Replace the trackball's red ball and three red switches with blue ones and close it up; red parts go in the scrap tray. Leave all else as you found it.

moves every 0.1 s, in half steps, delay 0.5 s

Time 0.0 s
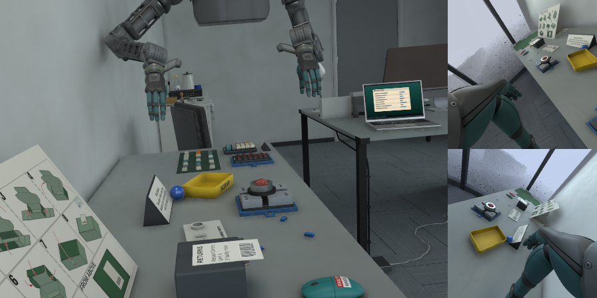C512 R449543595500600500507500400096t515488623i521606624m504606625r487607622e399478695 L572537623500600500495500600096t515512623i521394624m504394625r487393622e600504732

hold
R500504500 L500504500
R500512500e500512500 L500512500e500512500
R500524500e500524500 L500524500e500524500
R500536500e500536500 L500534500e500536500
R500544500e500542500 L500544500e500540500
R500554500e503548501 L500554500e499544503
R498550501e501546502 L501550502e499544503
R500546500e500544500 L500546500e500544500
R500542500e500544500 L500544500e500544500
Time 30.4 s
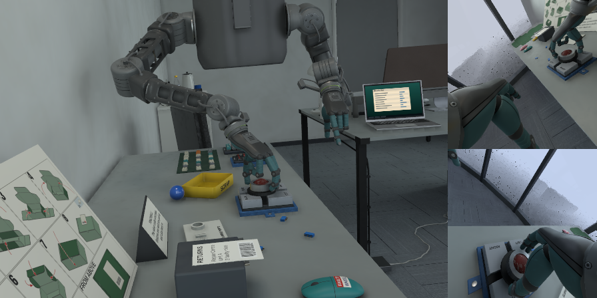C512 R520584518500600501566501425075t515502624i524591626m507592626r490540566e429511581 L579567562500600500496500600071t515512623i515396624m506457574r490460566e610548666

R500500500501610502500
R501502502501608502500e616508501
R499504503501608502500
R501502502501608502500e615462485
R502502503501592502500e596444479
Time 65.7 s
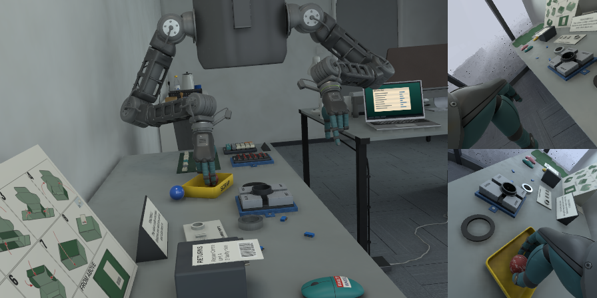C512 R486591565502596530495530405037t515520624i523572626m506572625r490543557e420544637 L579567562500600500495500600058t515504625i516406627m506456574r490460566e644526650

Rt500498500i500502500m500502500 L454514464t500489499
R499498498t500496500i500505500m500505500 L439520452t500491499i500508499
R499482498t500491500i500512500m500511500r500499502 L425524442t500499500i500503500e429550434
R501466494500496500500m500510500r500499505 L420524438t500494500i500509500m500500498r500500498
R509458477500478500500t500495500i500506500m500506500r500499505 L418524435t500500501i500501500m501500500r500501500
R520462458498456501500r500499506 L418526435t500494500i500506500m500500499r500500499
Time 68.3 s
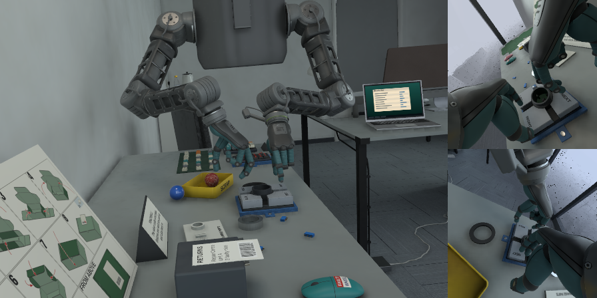C512 R500576527476597506594525478059t515510624i524584626m506583625r490541566e432529595 L532582527500600500495500600034t515487625i515419625m506456574r490460566e596543615

Rt550562469i502546480m499553488r495549553
Rt522571455i502540476m498554478r493594532
Rt491559460i501525481m498536479r494596498
Rt484534476m499515489
Rt490513491i500502498m500501498
Rt496498505i501492507m500478515r500495504
Rt492488514i502485513m500423517r503446522
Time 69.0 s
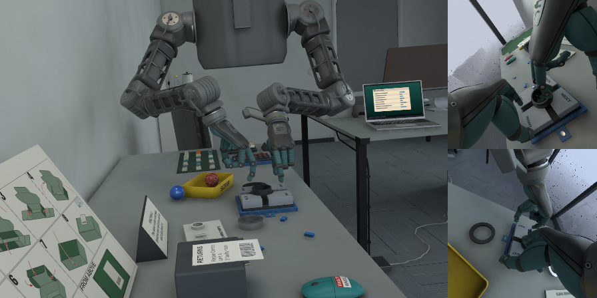C512 R500576527476597506594525477057t564545614i526617618m506616625r489548601e432529595 L532582527500600500495500600034t515487625i515419625m506456574r490460566e596543615

Rt484482517i502474519m501395480r506402498
Rt477481514i502479514m501416445r507407456
Rt481487507m501462446r501447441
Rt489493502i500492504r500489460
Rt497498499m500500493r501500488
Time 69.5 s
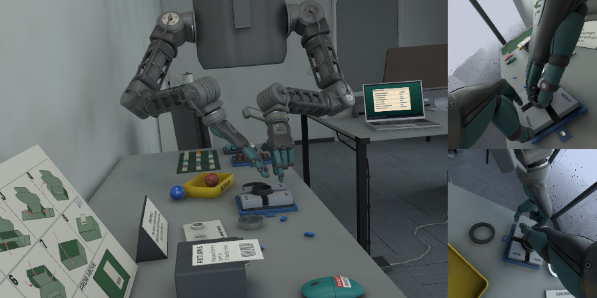C512 R500576527476597506594525477026t559602576i527640601m504645610r483642601e432529595 L532582527500600500495500600034t515487625i515419625m506456574r490460566e596543615

Rt500498501m500501495r500501494
R500504500t500498500m500501495 L500506500
R500514500m500501497 L500518500
R501522502 L500528500
R501526502 L500528500e503500501
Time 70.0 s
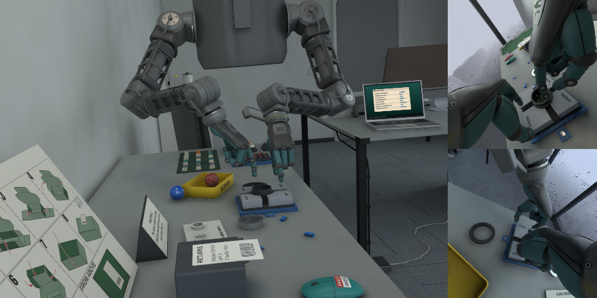C512 R500576527476597506594525477000t533580595i529613620m505539570r490537564e432529595 L532582527500600500495500600034t515487625i515419625m506456574r490460566e596543615

R500524500 L500526500
R502524499 L502524499
R500524500 L500520500
R500526500
R500526500
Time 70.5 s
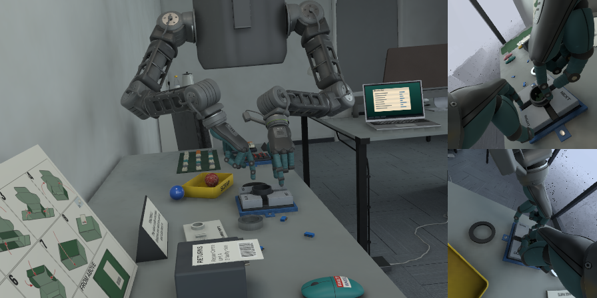C512 R500579527476597506594525477000t533578594i529610622m505540564r490538559e432530595 L532585527500600500495500600034t515487625i515419625m506456574r490460566e596544616

R499532503 Li501499500
R499536506501500504500
Ri497503499
Ri497504498 Li501497500
Ri497505498
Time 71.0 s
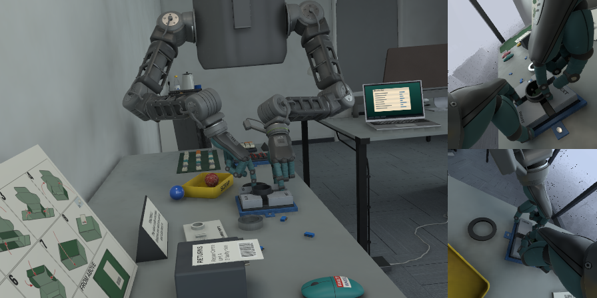C512 R501584527477597506594524477000t533578594i530609622m505540564r490538559e433531596 L532590527500600500495500600034t515487625i515420625m506456574r490460566e596544616

Ri496505498 Li500496500
Ri496506498 Lt500495500i500504500
Ri495507498
Ri495507499 Lt500495500i500501500
R498530508i494507499 Lt500495499i500505499
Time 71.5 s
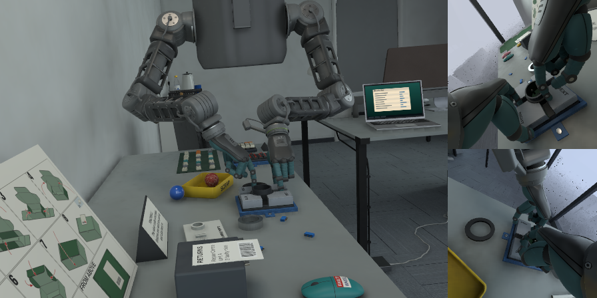C512 R501585526482598505596519478000t533578594i532606622m505540564r490538559e433532597 L532590526500600500495500600034t515487625i515421625m506456574r490460566e596544616

Ri494506499 Lt501481497i502519497m500500498r500500498
Ri493506498 Lt503469492i504531492m500500497r500500497
Ri493506498 Lt503465490i504535489m500500497
R497532507 Lt503464489i504536488m500500497r500500497
Ri493507498 Lm500500497r500500497
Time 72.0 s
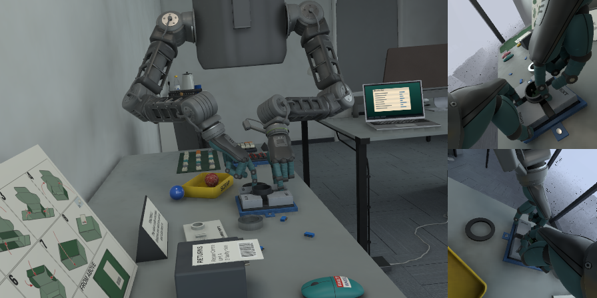C512 R501585526482598505596519478000t533578594i531608622m505540564r490538559e433532597 L532590526500600500495500600030t515484625i515422625m506456574r490460566e596544616

Lm500500497
R500534507 Lm500500497r500500497
Ri492507497
Lm500500497r500499497
hold
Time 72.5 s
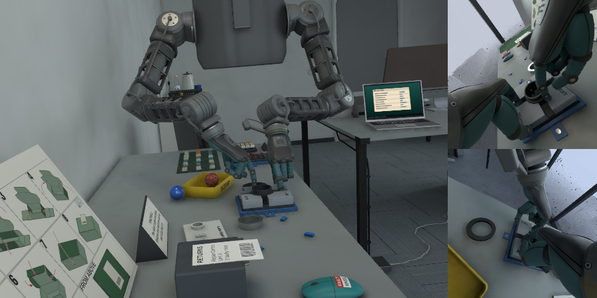C512 R501585526482598505596518479000t533578594i530609622m505540564r490538559e432532598 L532590526499600500495500600027t514482624i513424625m506456570r490460562e596544616

Lm500500497r500499498
Ri492507496
L506498501
L506494501m500499499r500499499
Ri492505498 L506490501
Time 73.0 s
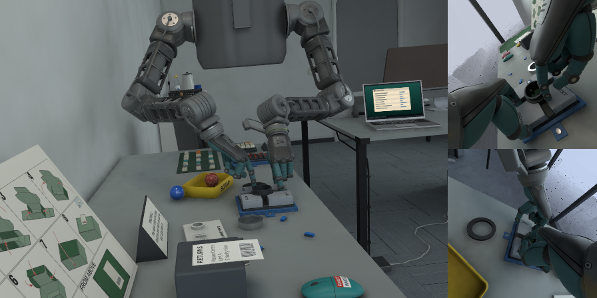C512 R500585526483598505596518479000t533578594i529610622m505540564r490538559e432532598 L532590526499600500495500600027t514482624i513424625m506456566r490459558e596544616

L506486501
L506484501
Ri492504499 L504480499
L504490502
Ri493504499
Ri493505499
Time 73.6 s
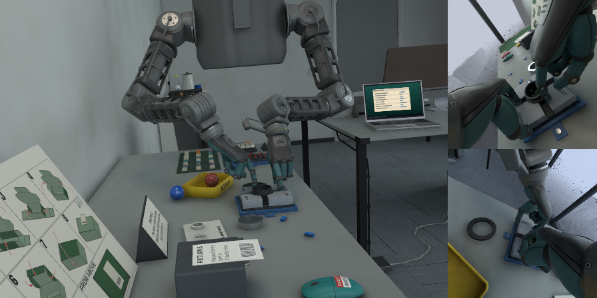C512 R500586526483598505596518479000t533578594i529610620m505540564r490538559e432532598 L532590526499600500495500600027t514482624i514424625m506455563r490458556e596544616

hold
Ri493506498
hold
Ri493507497 L506500501
Ri493506497 L508500502
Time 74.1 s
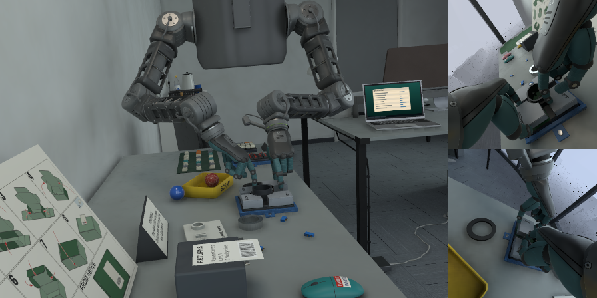C512 R501585526483598505596518479000t533578594i528610621m505540564r490538559e432532598 L532587526499600500495500600027t515482624i514424625m506455563r490458556e596544616

R501532504
L508500502
hold
Ri494506498
Lt502467490i506535489r500499500
L504488502t501472492i505530492
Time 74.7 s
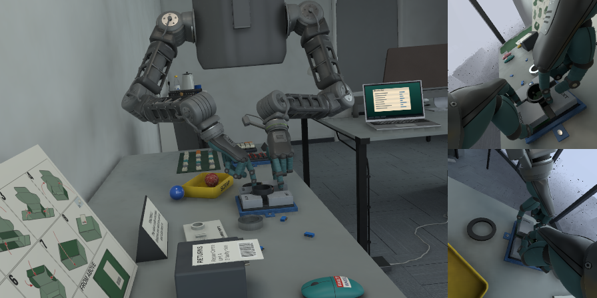C512 R501585526483598505596518479000t533578594i528610622m505540564r490538559e432532598 L532587526499600500495500600027t515482624i514424625m506455563r490458556e596544616

L506474501t501476494i505526494
L524466500t501478495i503524495
L547466502t502480496i503522496
Ri494505498 L554474505t502481496i501521496
L544484504t502482497i501520496
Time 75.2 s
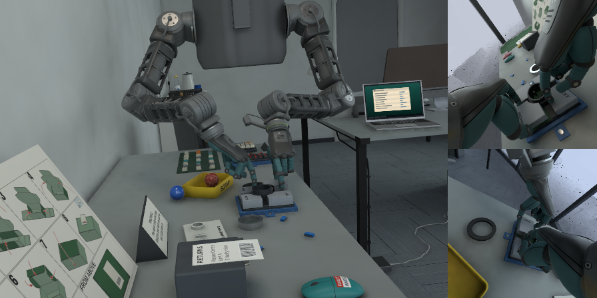C512 R501585526483598505596518479000t533578594i529610621m505540564r490538559e432532598 L532587527499600500495500600028t514482624i514424625m506455563r490457556e597544616

L527494504i501519496
L516498502i502518496
L508498502t502482497
hold
Lt503482497i501517497
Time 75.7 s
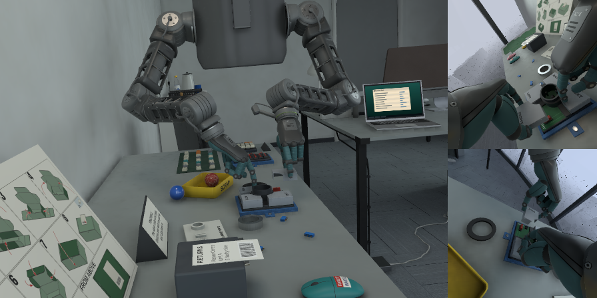C512 R501585526483598505596518479000t533578594i529610621m505540564r490538559e432532598 L540579527499600500495500600028t513483624i516424626m506455563r490457556e602543617

Li501516497
hold
hold
L506504516
L506508534
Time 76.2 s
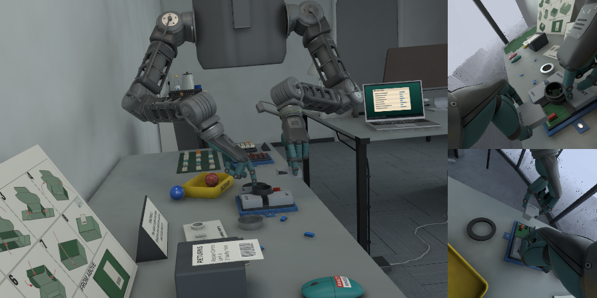C512 R501585526483598505596518479000t533578594i529610621m505540564r490538559e432532598 L542579527499600500495500600029t514483624i516424625m506455563r490457556e604543618

L510512558e527506537
L512516576499500498500e535508549
L514528585
L510542583
L507552553
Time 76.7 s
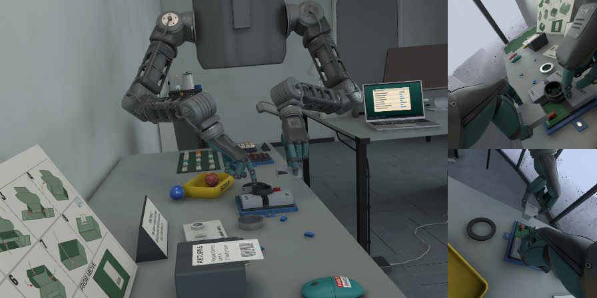C512 R501585526483598505596518479000t533578594i529610621m505540564r490538559e432532598 L542579529499600500495500600029t515483625i515424625m506455563r490457556e605543618

L507554522
L505544504
L503532501
Ri493505498 L503516501
hold
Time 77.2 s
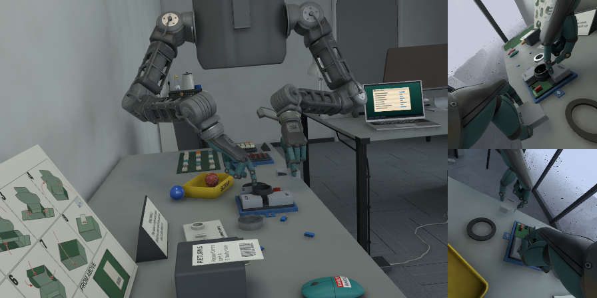C512 R501585526483598505596518479000t533578594i529610621m505540564r490538559e432532598 L545586548500600499495501600029t515483625i515424625m506455563r490457556e612545631

L506502501
hold
Lt502487498i501512498
Lt500496500i500504500
Lt500501500i500499500
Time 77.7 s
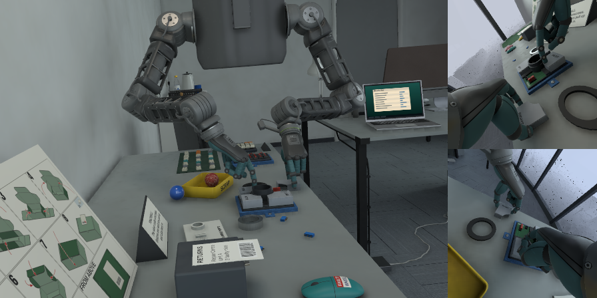C512 R501585526483598505596518479000t533578594i529610621m505540564r490538559e432532598 L544594549500600499495501600029t515483624i515424625m506455563r490457556e612546635

Lt500503500i500497500
Lt500505500i500495500
Lt500506500i500493500m500501505r500502504
Lt500504500i500496500m500502507r500501505
Lm500501508r500501505
L506498501m500500506r500501505
L506486501m500499504r500501505
L503470501t500499500m500500503r500501504
L498452494
Ri493506499 L491444482e492494470
